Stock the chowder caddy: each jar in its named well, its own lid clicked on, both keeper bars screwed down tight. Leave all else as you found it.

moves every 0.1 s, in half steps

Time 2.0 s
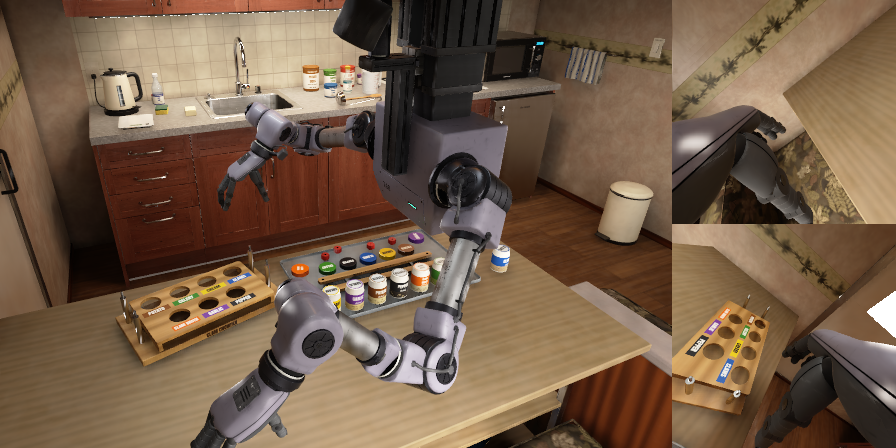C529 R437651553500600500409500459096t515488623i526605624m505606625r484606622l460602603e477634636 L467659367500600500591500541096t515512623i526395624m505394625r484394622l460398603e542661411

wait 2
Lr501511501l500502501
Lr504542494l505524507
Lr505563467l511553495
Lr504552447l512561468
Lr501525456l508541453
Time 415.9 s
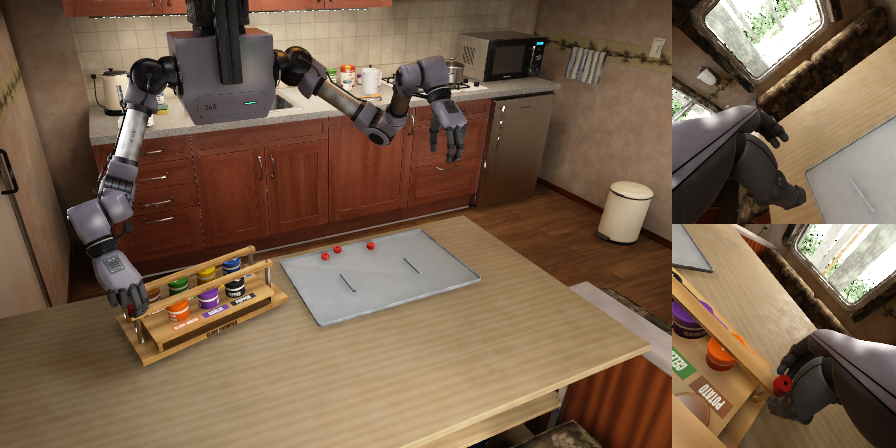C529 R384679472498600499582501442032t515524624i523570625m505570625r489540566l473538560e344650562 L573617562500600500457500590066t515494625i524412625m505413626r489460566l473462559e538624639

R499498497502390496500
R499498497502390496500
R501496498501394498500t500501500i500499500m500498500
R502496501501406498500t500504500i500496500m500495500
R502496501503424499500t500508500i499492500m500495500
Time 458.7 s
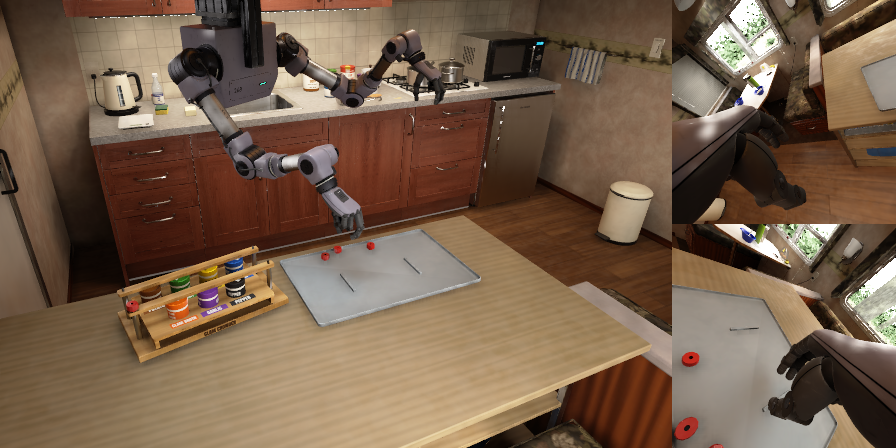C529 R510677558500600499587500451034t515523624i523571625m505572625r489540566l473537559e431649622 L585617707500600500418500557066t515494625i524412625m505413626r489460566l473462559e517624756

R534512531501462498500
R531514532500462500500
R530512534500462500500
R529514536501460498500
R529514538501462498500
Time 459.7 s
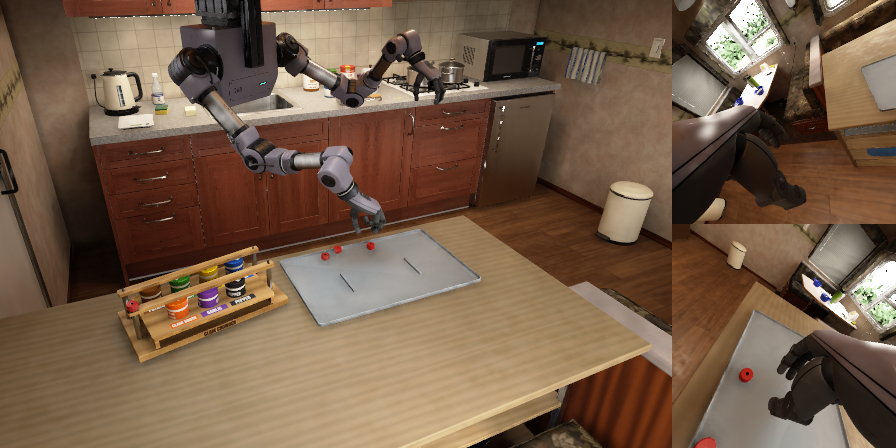C529 R524685577500600499598500517034t515523624i523571625m505572625r489540566l473537559e439643621 L585617707500600500418500557066t515494625i524412625m505413626r489460566l473462559e517624756

R514516531503478499500
R516522536503488499500
R519534544500496500500
R516546541
R510548527
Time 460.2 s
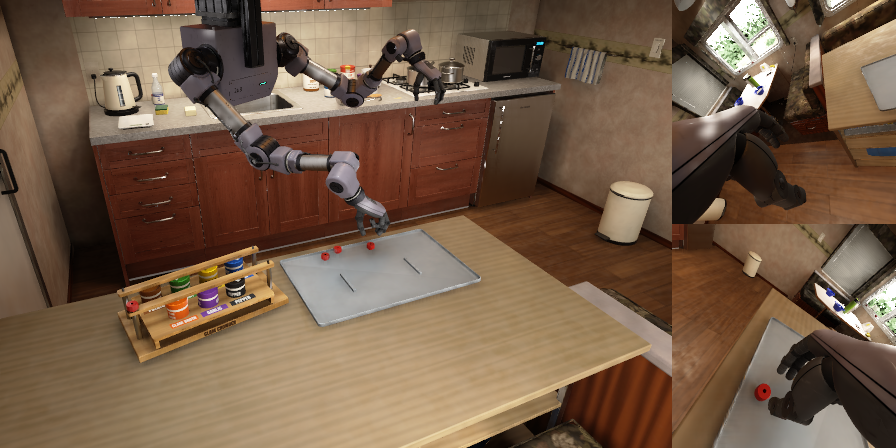C529 R528692586501600499597500525034t515523624i523571625m505572625r489540566l473537559e441641625 L585617707500600500418500557066t515494625i524412625m505413626r489460566l473462559e517624756

R504538511
R502522505
R500512500
hold
R500504500
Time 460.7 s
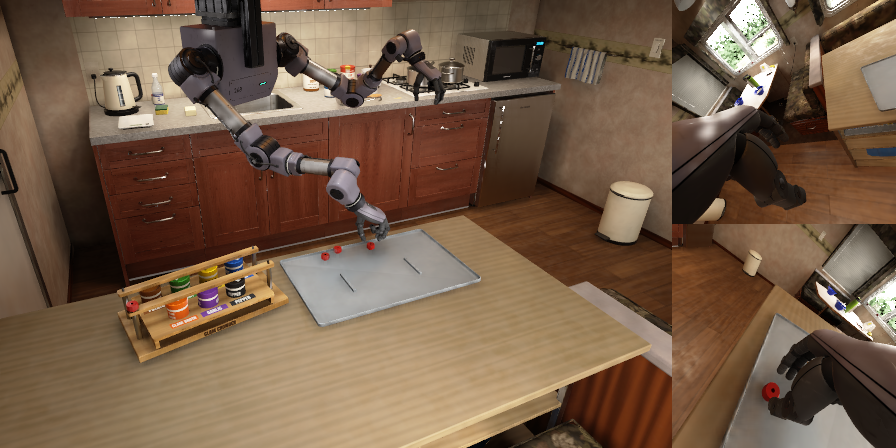C529 R529698587501600499597500525034t515523624i523571625m505572625r489540566l473537559e441642626 L585617707500600500418500557066t515494625i524412625m505413626r489460566l473462559e517624756

R500502500
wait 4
R499500497
hold
hold
hold
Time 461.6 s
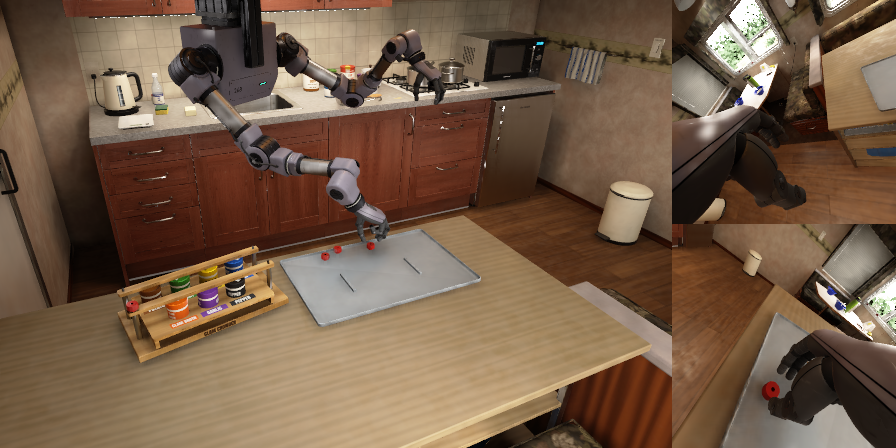C529 R529698587501600499597500525034t515523624i523571625m505572625r489540566l473537559e441642625 L585617707500600500418500557066t515494625i524412625m505413626r489460566l473462559e517624756

R499504497
R498508495
R499516497
R501520498
R500522500
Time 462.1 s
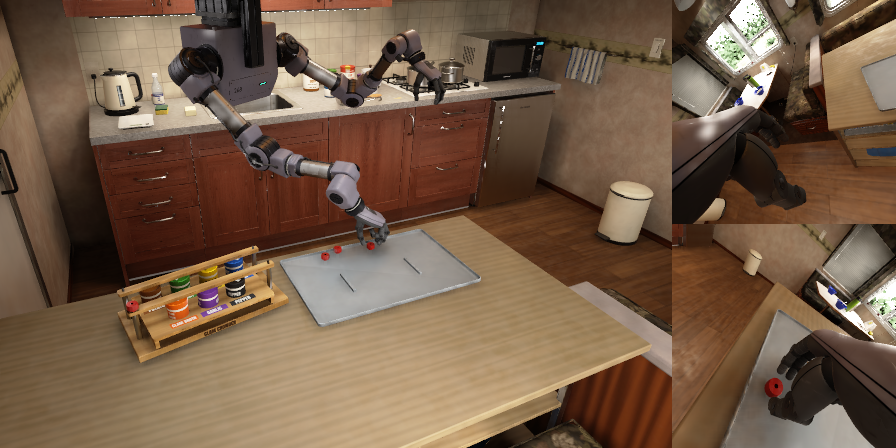C529 R529701587501600499597500525034t515523624i523571625m505572625r489540566l473537559e441641624 L585617707500600500418500557066t515494625i524412625m505413626r489460566l473462559e517624756

R498522499t500501500i500499500m500499500
R498518499t500504500i500496500m500496500
R500512500
Rt500504500i500496500m500496500
Rt500504500i500496500m500496500
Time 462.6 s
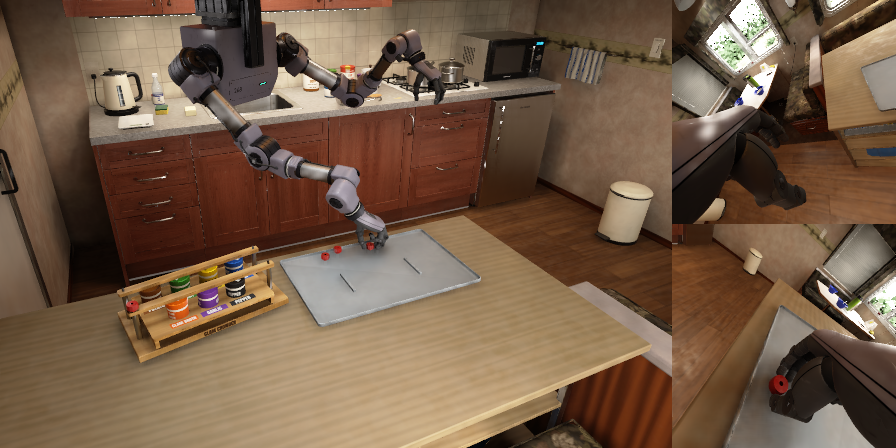C529 R529705586501600499597500525026t515526624i522567625m505568625r489540566l473537559e441641623 L585617707500600500418500557066t515494625i524412625m505413626r489460566l473462559e517624756

Ri500496500m500496500
Rt500499500i500498500m500496500
Ri500501500m500496500
Rm500496500
Rm500496500
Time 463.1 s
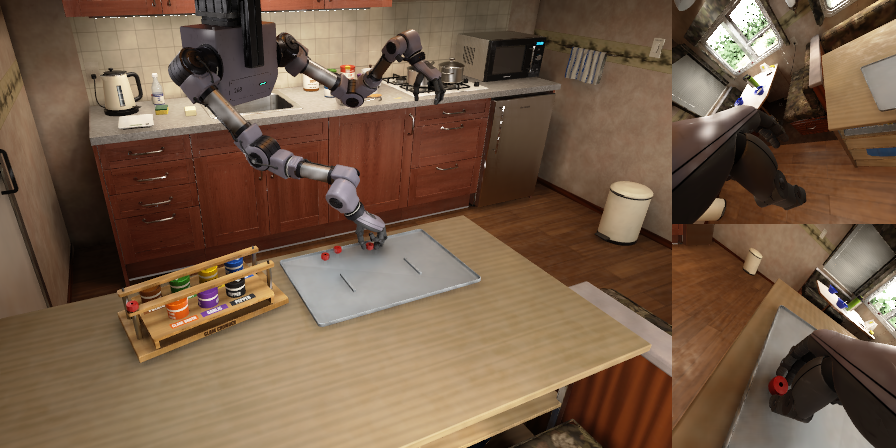C529 R529705586501600499597500525024t515526624i522567625m505562625r489540566l473537559e441641624 L585617707500600500418500557066t515494625i524412625m505413626r489460566l473462559e517624756

Rm500498500
Rt501510498i500495499m500498499r500500499l500500499
Rt501516496i499492498m500495497r500500497l500500497
hold
Rt501513497i499491498m500494498r500500497
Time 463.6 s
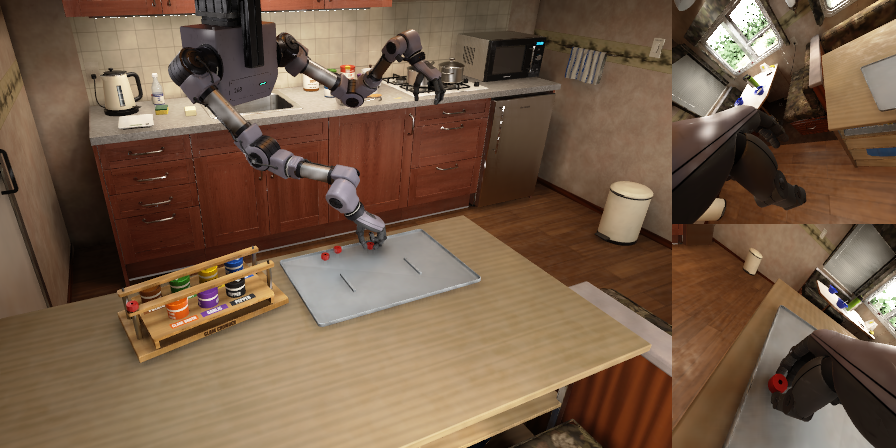C529 R529705587501600499597500525018t514530623i522566625m505559624r489540564l473537557e441641624 L585617707500600500418500557066t515494625i524412625m505413626r489460566l473462559e517624756

Rt502515496i499489497m500494498r500500497l500500498
R498498499t503519494i499487496m500492497l500500498
R495484496t503520493r500500497l500500498
R487470490t503522493i499486496m500491496r500500497l500500498
R469454472500494500500l500501498
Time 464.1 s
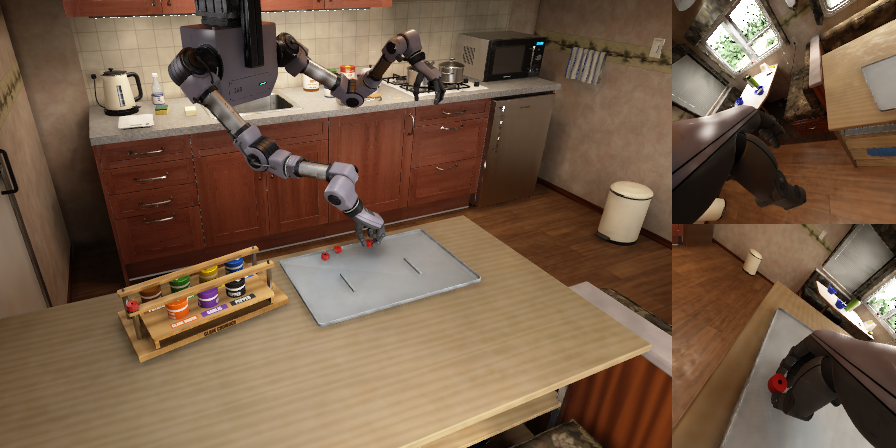C529 R527700585501600499597499525016t514531624i522565625m505558624r489540559l473537554e440642624 L585617707500600500418500557066t515494625i524412625m505413626r489460566l473462559e517624756

R447446457500490500500r500501497l500501498
R432448443500484500500t504523492i499485495l500501498
R425454438502480501500t504526490i499483494m500490495
R419460433502478501500t505528489i498482494m500489495r500501499l500501499
R417462432502478501500r500502499
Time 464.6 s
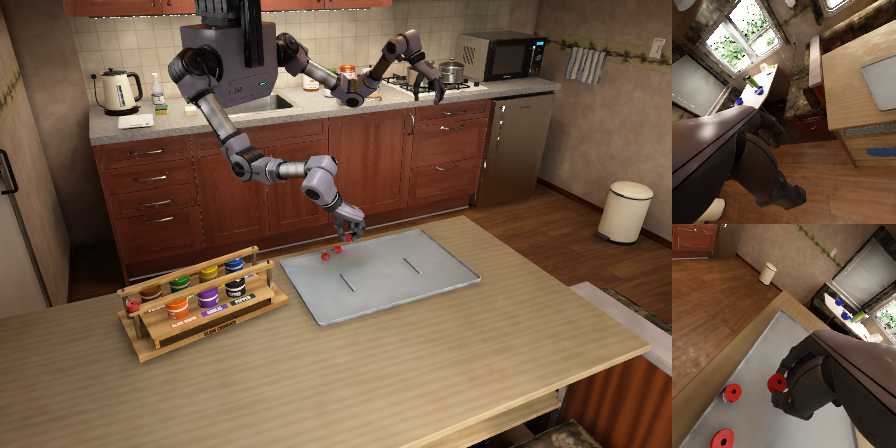C529 R508688571501600499592499540015t514531624i522565625m505556624r488541556l473539552e430647614 L585617707500600500418500557066t515494625i524412625m505413626r489460566l473462559e517624756

R415466431500478500500l500501499
R420468431500478500500i498480493m500490495l500501499
R418470430502478501500t501513494i499490497m500494498
R418468430502478501500l500501500
R417468432502478501500t498488505i500504502m500508505r500497510l501498509
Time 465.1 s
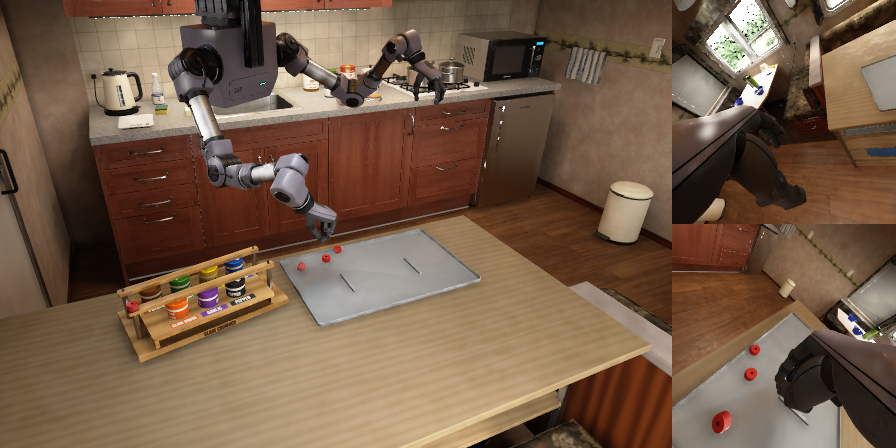C529 R487680553502600499582499557000t517548619i521556624m505547621r488543556l472540551e416646596 L585617707500600500418500557066t515494625i524412625m505413626r489460566l473462559e517624756

R426472441499480502500t499489505i500502502
R459486465t500499502i500498500m500503502r500498507l500498506
R489496490502496501500t499495503i500501501m500504502r500500503l500500502
Rt500500501i500499499m500501500
R500500500500500500500t499496501i500501500m500503501l500500501
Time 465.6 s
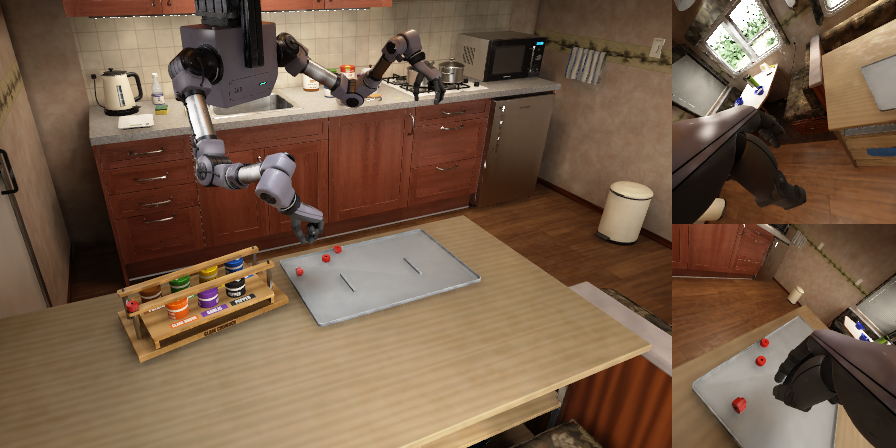C529 R479677547501600500578499563003t515539624i521557625m505555625r489540566l473538559e410643588 L585617707500600500418500557066t515494625i524412625m505413626r489460566l473462559e517624756

hold
Ri500500501
hold
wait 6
R497498501500496500500t500496501i500504500m500504501
R493498501500492500500t500492501i501507500m500508501
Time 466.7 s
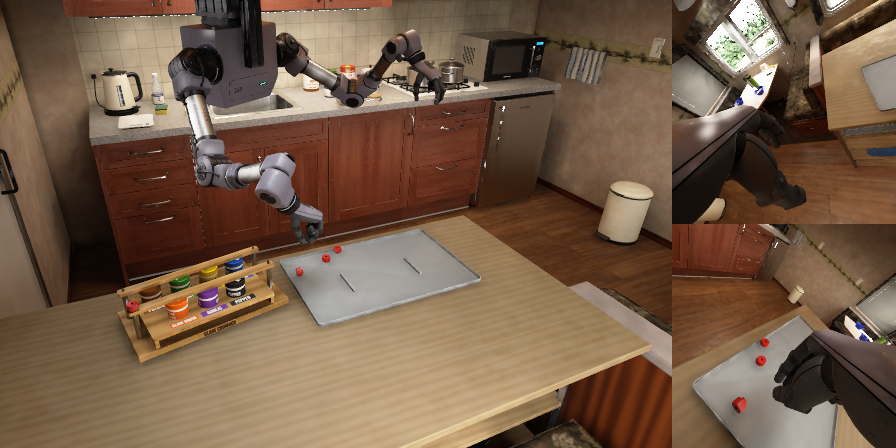C529 R479677548501600500578499563004t515538624i521557626m505556625r489540566l473538559e409643588 L585617707500600500418500557066t515494625i524412625m505413626r489460566l473462559e517624756

R491504500500482500500t500489500i501510500m500511500
R490512502500472500500t500488500i501511500m500511500
R492518503500466500500i501509500m500508500
R492518503500466500500
R493516501500472500500i500502500
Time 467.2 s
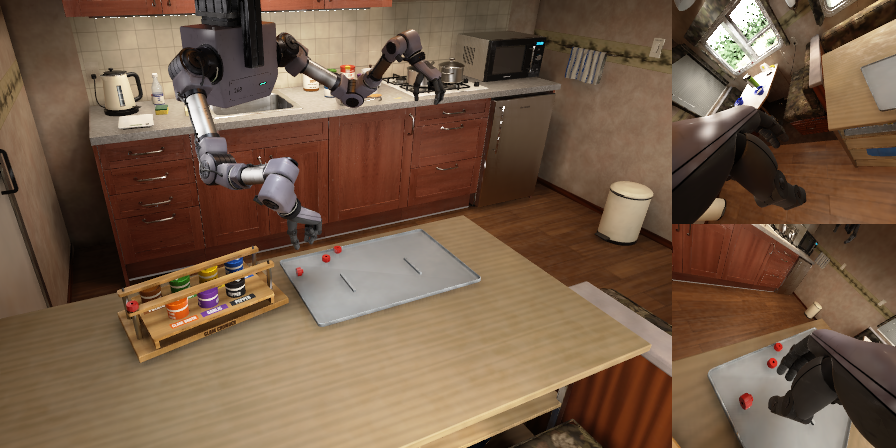C529 R477680548501600500560499580033t515523625i523571626m505571626r489540566l473538559e413640587 L585617707500600500418500557066t515494625i524412625m505413626r489460566l473462559e517624756

R495512502500478500500t500499500
R493514501500478500500
R493518501500474500500
R493524501499470502500
R493528501500468500500
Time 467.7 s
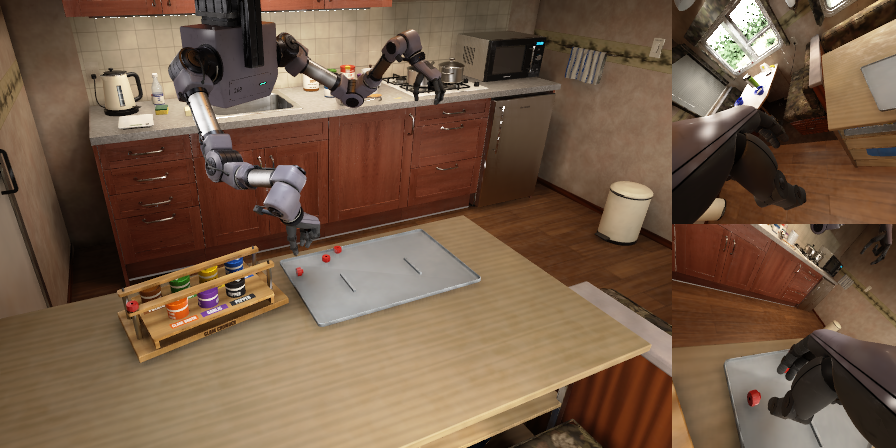C529 R475685548501600500540499591034t515523625i523571626m505571626r489540566l473538559e418637587 L585617707500600500418500557066t515494625i524412625m505413626r489460566l473462559e517624756

R492528503500474500500
R490530502500482500500
R493540501499490502500
R496546500
R499538502
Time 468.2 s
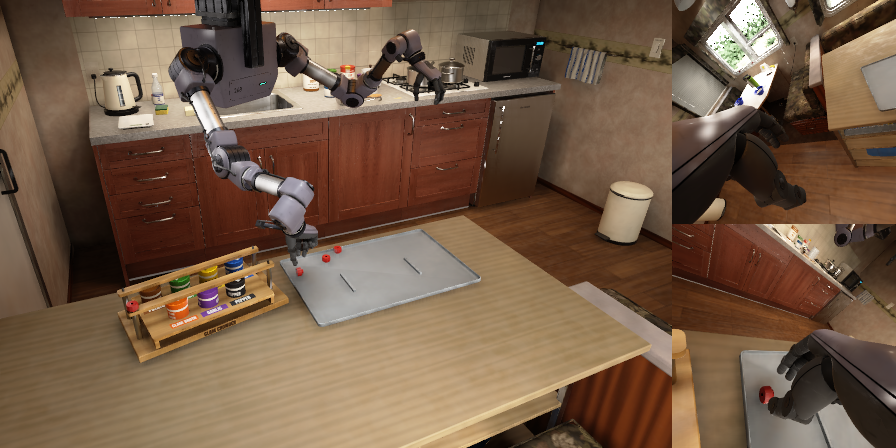C529 R473694549501600500527499596034t515523625i523571626m505571626r489540566l473538559e423635587 L585617707500600500418500557066t515494625i524412625m505413626r489460566l473462559e517624756

R499526502
R501512498
R501506498
hold
hold
hold
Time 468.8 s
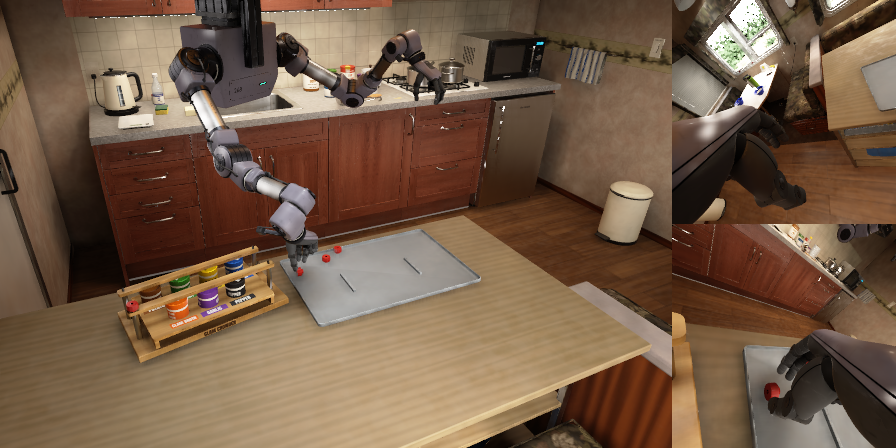C529 R473698549501600500527500596034t515523625i523571626m505571626r489540566l473538559e424634587 L585617707500600500418500557066t515494625i524412625m505413626r489460566l473462559e517624756

R493498510t500497500i500502500m500503500
R486496520t500495500i500505500m500505500
R482504525t500495500
R486512520
R495522511
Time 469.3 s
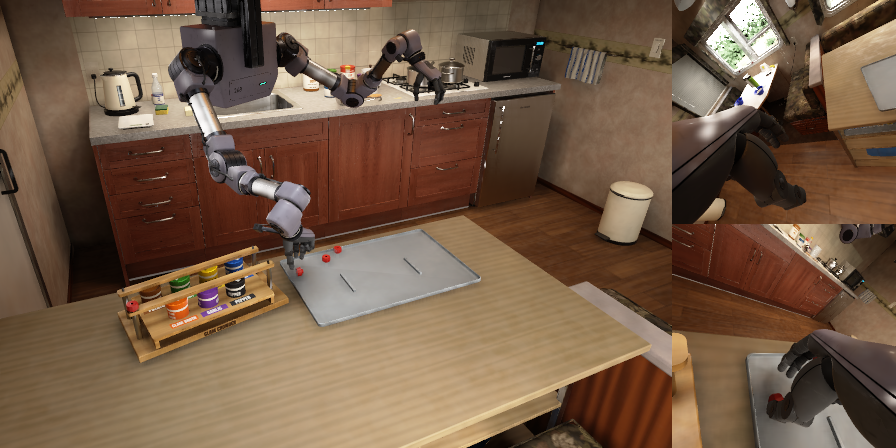C529 R470698553501600500527500596043t515518625i523576626m505576626r489540566l473538559e419640590 L585617707500600500418500557066t515494625i524412625m505413626r489460566l473462559e517624756

R500526504
R505518503
R511508505
R514502507
R516500508
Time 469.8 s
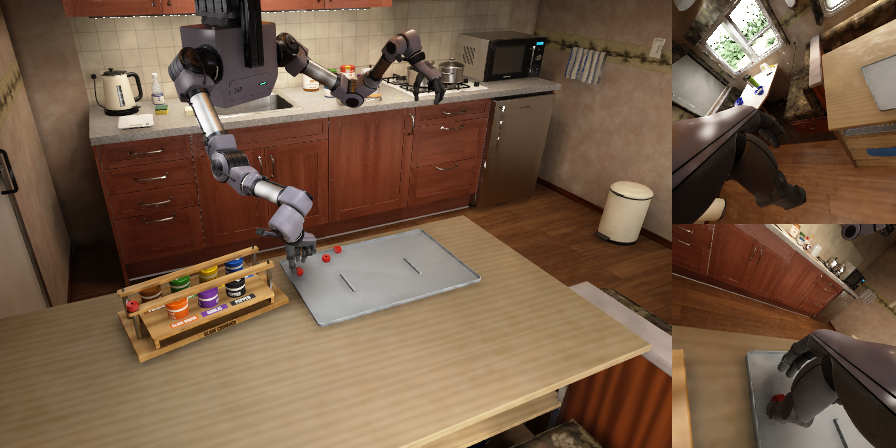C529 R472702554501600500527500596044t515517625i523576626m505576626r489540566l473538559e421639591 L585617707500600500418500557066t515494625i524412625m505413626r489460566l473462559e517624756

R514500507
R514500507
R514498507
R514494507
R514494507
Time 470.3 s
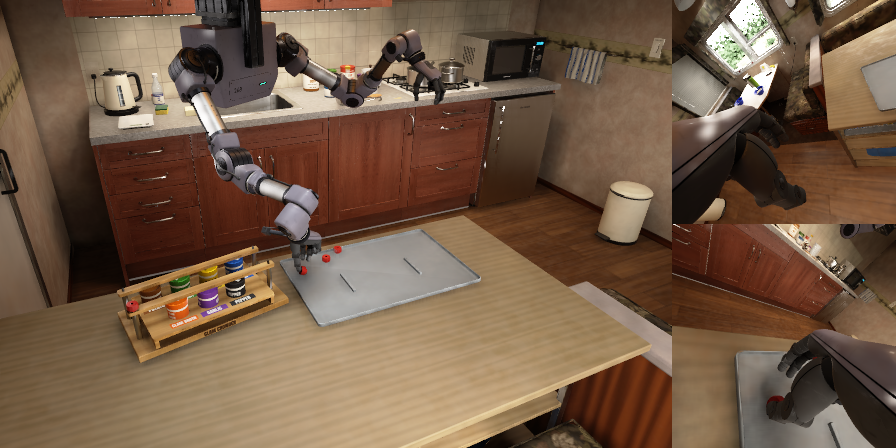C529 R476702556501600500527500596044t515517625i523576626m505576626r489540566l473538559e424638592 L585617707500600500418500557066t515494625i524412625m505413626r489460566l473462559e517624756

R514494507
R514496507
R514498507
R513498506
R511494505
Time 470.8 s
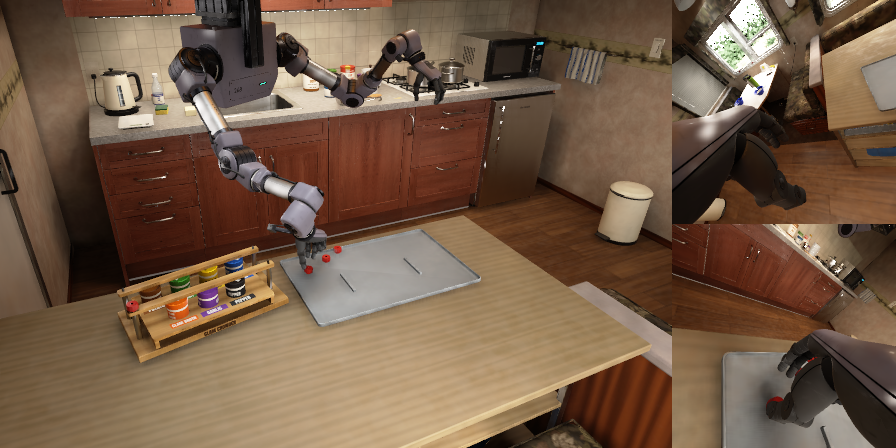C529 R479701558501600500527500596044t515517625i523576626m505576626r489540566l473538559e426637593 L585617707500600500418500557066t515494625i524412625m505413626r489460566l473462559e517624756

R509488504
R504486500
R496486485
R489490471
R485494462
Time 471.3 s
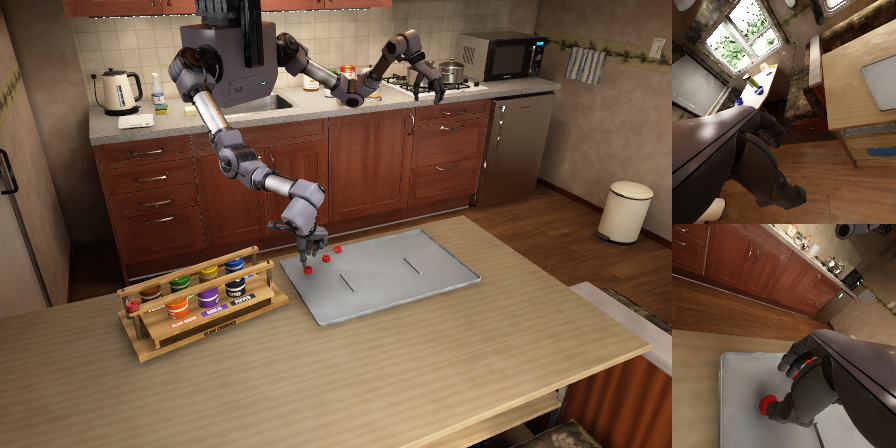C529 R480698555501600500527500596044t515517625i523576626m505576626r489540566l473538559e427635591 L585617707500600500418500557066t515494625i524412625m505413626r489460566l473462559e517624756

R486498465
R491498476
hold
hold
hold
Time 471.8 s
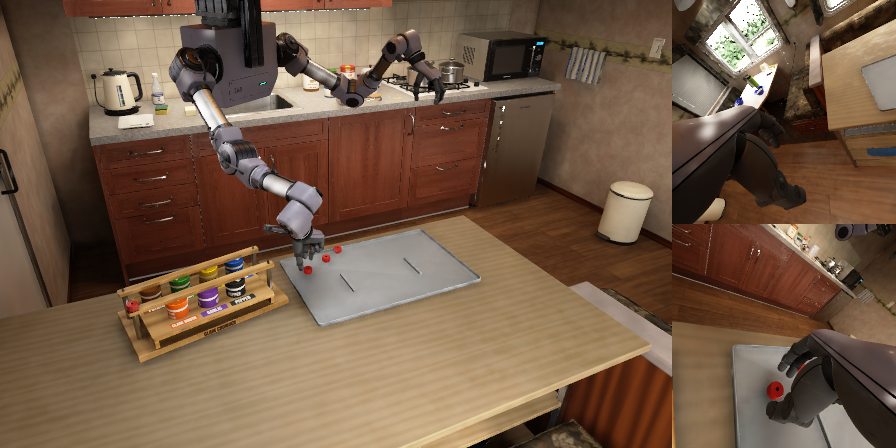C529 R478697550501600500527500596044t515517625i523576626m505576626r489540566l473538559e428631588 L585617707500600500418500557066t515494625i524412625m505413626r489460566l473462559e517624756

hold
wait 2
R504502502t500505500i500496500m500496500
R508504502i500498499m500497499
R512506503t501515498i499493499m500493498r500500498l500500498
R510510502t500502500i500498500m500498500r500500501l500499500
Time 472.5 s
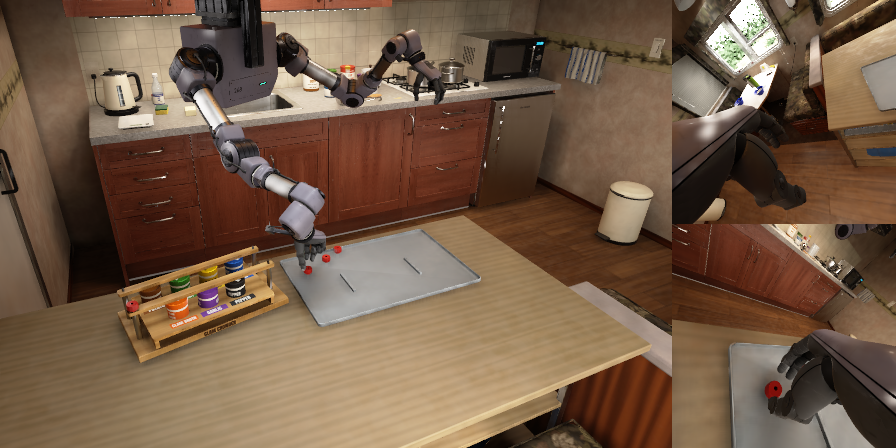C529 R479698551501600500527500596030t515526624i523572625m505571624r489540565l473538559e430630588 L585617707500600500418500557066t515494625i524412625m505413626r489460566l473462559e517624756

R505518503t500506499i500497500m500497500r500501500l500500499
R502522501t499495501i500501501m500501501r500500501l500500501
R503522499
R502522501t500499500i500499500m500499500
R500516500t500505500i500495500m500495500e524458487
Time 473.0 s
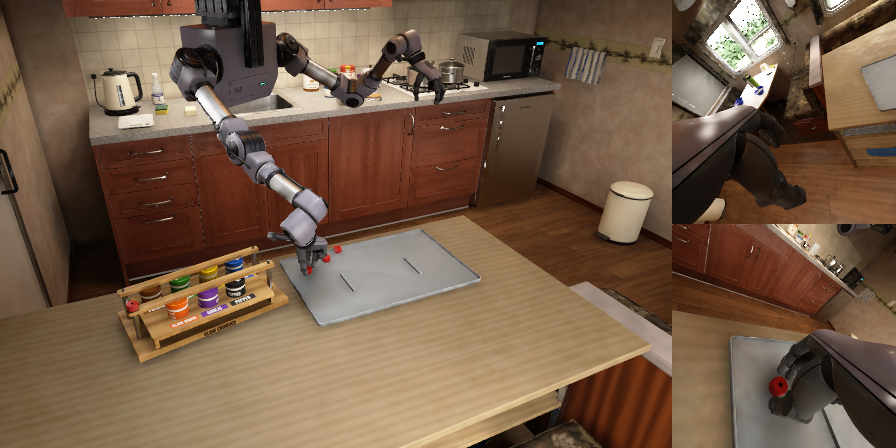C529 R480704551501600500527499596032t515524624i523571625m505570625r489540566l473538559e435623586 L585617707500600500418500557066t515494625i524412625m505413626r489460566l473462559e517624756

R497512501i499494500e519462487
Ri500495500m500495500e504492497
Rt500504500i499494500m500495500e487524509
R498500504t500501500i499494500m500495500
Rt500499500i499494500m500501500e491514505
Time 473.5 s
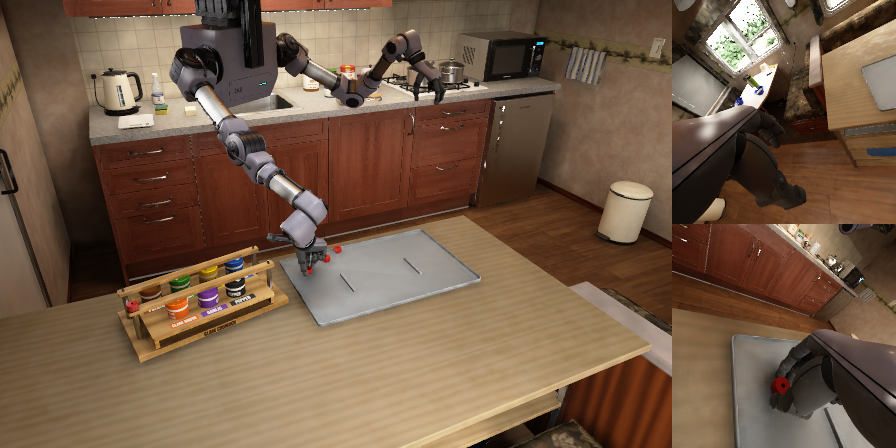C529 R480705552501600500527500596021t515528625i522563626m505564626r489540566l473538559e435623586 L585617707500600500418500557066t515494625i524412625m505413626r489460566l473462559e517624756

R498500499t501512497i500495498m500495498r500500499l500500499
Rt503525492i499491497m500491496r500500497l500500498
Rt503526491i499491496m500489495l500500497
Rt502522493m500490496r500500497
Ri499488496m500488496r500500497l500500498
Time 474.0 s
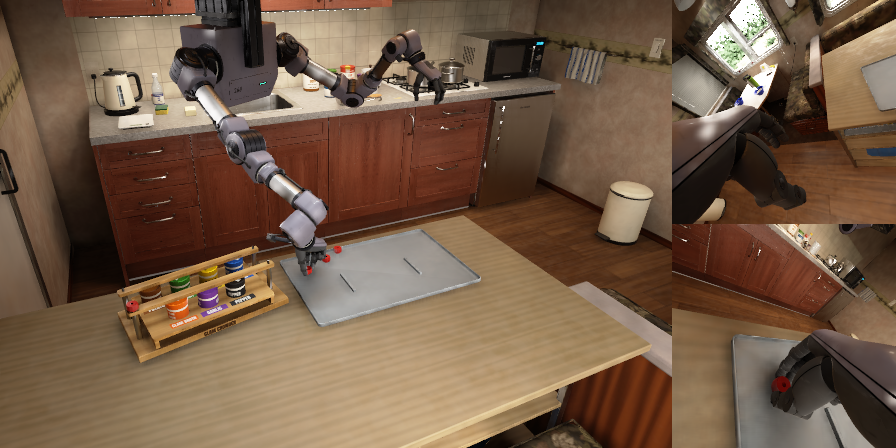C529 R479705551501600500527500596018t515531624i522563625m505564625r489540562l473538556e435622585 L585617707500600500418500557066t515494625i524412625m505413626r489460566l473462559e517624756

R501490498l500500498
R501474494i499489496r500500497l500500498
R489450486500502500500
R474424475501506498500t503524491i499489496m500488494r500501497l500501498
R456414462500512500500t503527490i499487496m500487494l500501498
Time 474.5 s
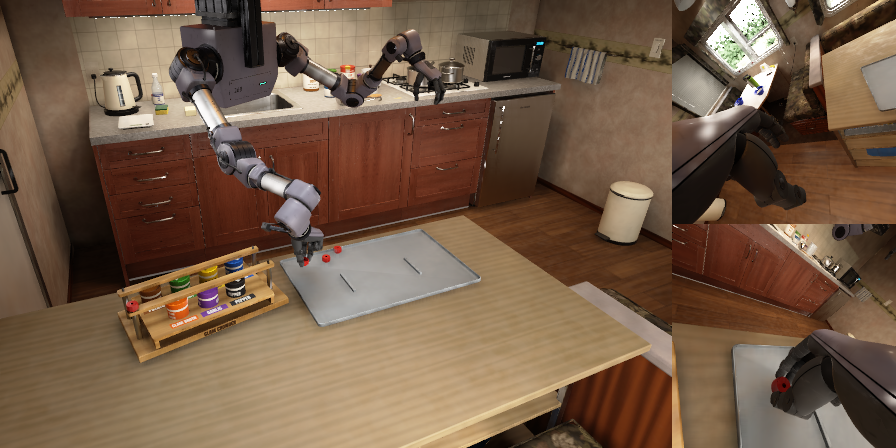C529 R476693548501600500530500595018t515530624i522562625m505563625r488541558l473538554e427631587 L585617707500600500418500557066t515494625i524412625m505413626r489460566l473462559e517624756

R446416450500520500500t503529488i499486495m500485493r500501498l500501498
R449432454502524501500t503531487i499485495r500501498l500501498
R460454463502520501500
R465464466502518501500r500501499l500501499
R459462461501520498500
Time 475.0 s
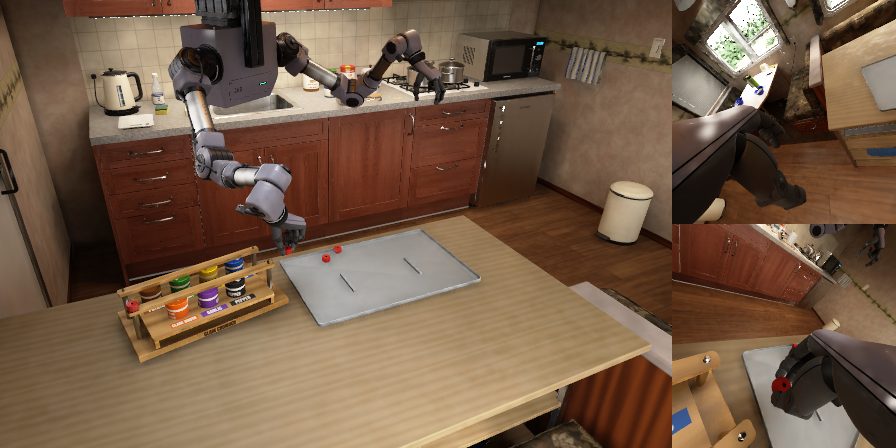C529 R466679538501600500545500589017t514531624i522562625m505563625r488542556l472539551e412634580 L585617707500600500418500557066t515494625i524412625m505413626r489460566l473462559e517624756

R447456453500524500500
R444454449500522500500
R453466454500516500500
R470492470
R487512490
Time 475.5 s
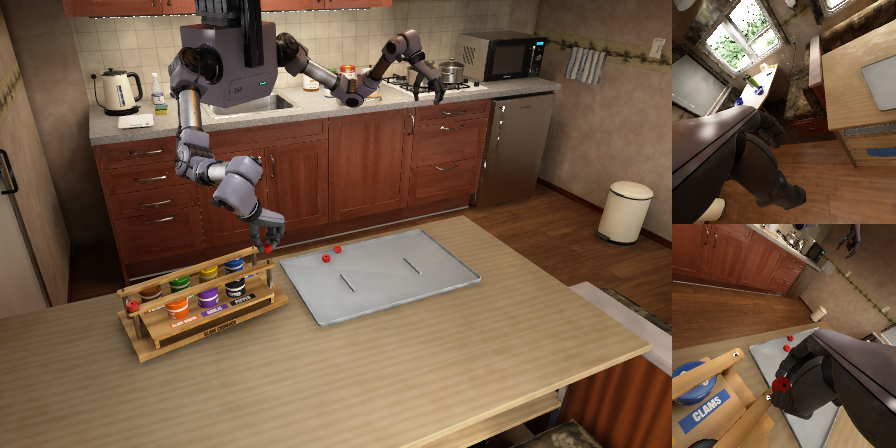C529 R454671527501600500558500581017t514531624i522562625m505563625r488542556l472540551e400630573 L585617707500600500418500557066t515494625i524412625m505413626r489460566l473462559e517624756

R495518496
R500516500500500500500
R500510500
hold
R500502500
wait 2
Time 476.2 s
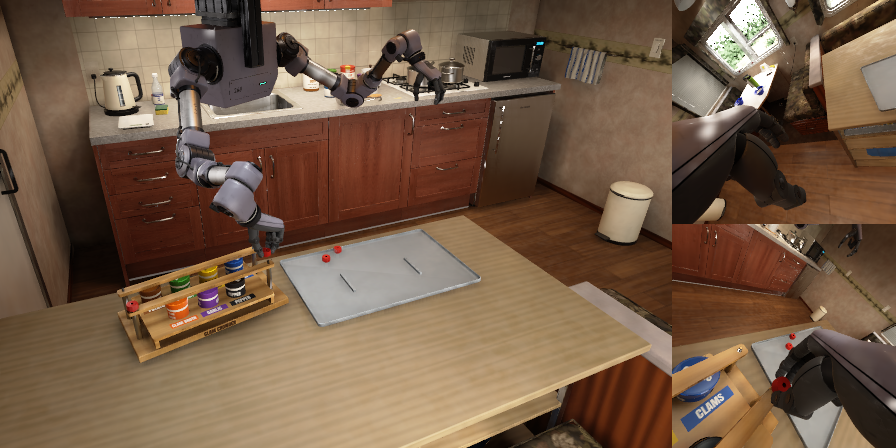C529 R453674527501600500558500581017t514531624i522562625m505563625r488542556l472540551e400630573 L585617707500600500418500557066t515494625i524412625m505413626r489460566l473462559e517624756

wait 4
R503500499
R504500497t504530488m500484493r500501500
R506502496
R504504497
R503506499
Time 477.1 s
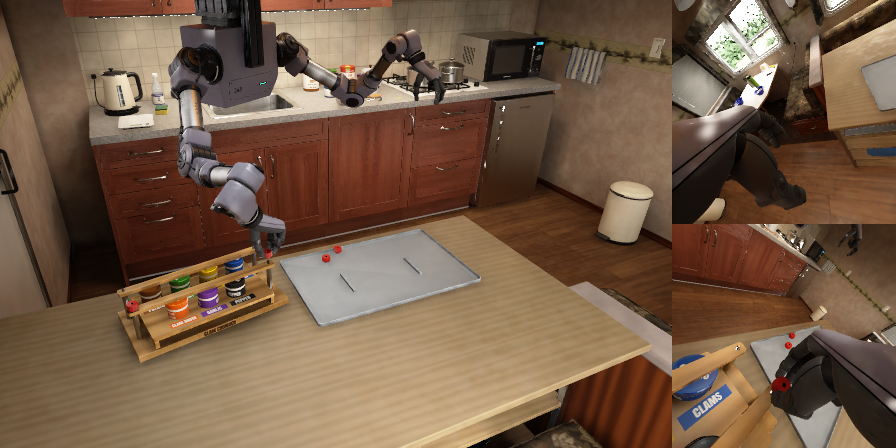C529 R454674526501600500558500581017t515531624i522562625m505563625r488543556l472540551e402630573 L585617707500600500418500557066t515494625i524412625m505413626r489460566l473462559e517624756

R501508498
R500512500
R500512500
R499510502
R498506499
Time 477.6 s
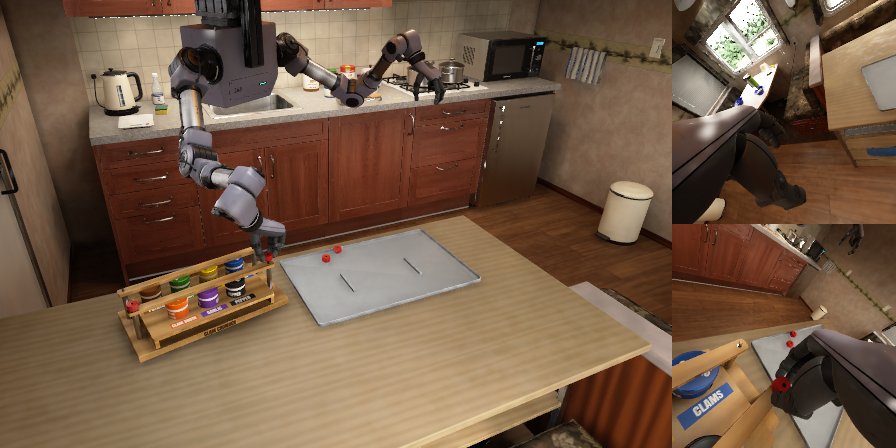C529 R454677526501600500558500581017t515531624i522562625m505563625r488543556l472540551e402630573 L585617707500600500418500557066t515494625i524412625m505413626r489460566l473462559e517624756

R498504499
R498506499
R500508500
hold
hold
hold
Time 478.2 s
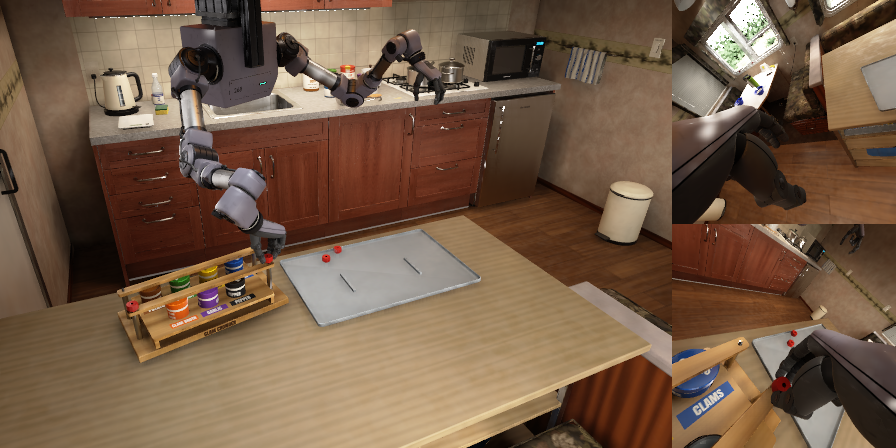C529 R454678526501600500558500581017t515531624i522562625m505563625r488543556l472540551e403630574 L585617707500600500418500557066t515494625i524412625m505413626r489460566l473462559e517624756

R500500500500526500500t504526490i499487496m500486494
R498502499500556500500t504524491i499489496m500487494
R498502499500582500500t503522492m500488494
R498502499500602500500t503520493i499490497m500488495
R497502501500610500500t502519493
